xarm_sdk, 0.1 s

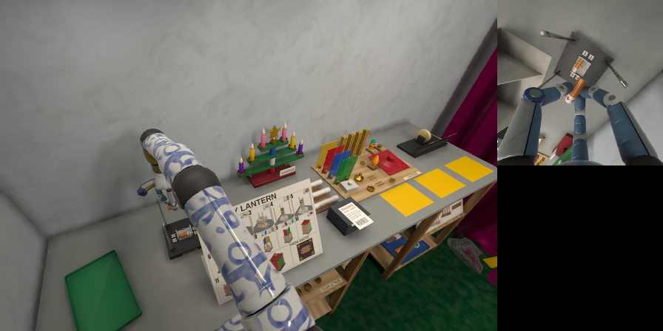R 654 93 189, -15 -1 -99, 99 -3 -15, 10, tips 0 -21 146, 6 5 146, -9 5 146. Base. Camera 16 113 858, 68 -34 -65, -45 -89 0
arm.set_servo_cartesian([654.0, 92.6, 189.3, -171.4, 0.9, 88.6])
arm.set_gripper_position(57)
arm.move_thumb(0.0, -20.5, 146.5)
arm.move_index(5.5, 5.1, 146.2)
arm.move_middle(-9.0, 5.1, 145.6)
base.move(0.0, 0.0, 0.0)

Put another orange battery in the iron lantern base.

arm.set_servo_cartesian([657.3, 87.7, 140.2, -171.5, 1.0, 88.8])
arm.set_gripper_position(0)
arm.move_thumb(0.0, -15.2, 144.4)
arm.move_index(2.7, -0.1, 143.7)
arm.move_middle(-7.9, 2.2, 144.6)
